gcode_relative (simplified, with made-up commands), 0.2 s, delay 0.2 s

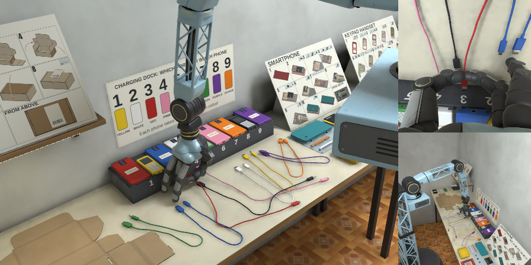R 703 -72 29, 5 -3 -100, 29 96 -1, 0, tips 0 -11 158, 30 98 175, 0 7 161, -30 97 175. Base. Camera 17 808 822, 52 -71 -48, -83 -55 -8

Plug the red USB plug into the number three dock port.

G91 G1 X0.4 Y-0.2 Z-0.5 A0.0 B-0.1 C0.0 S0.0
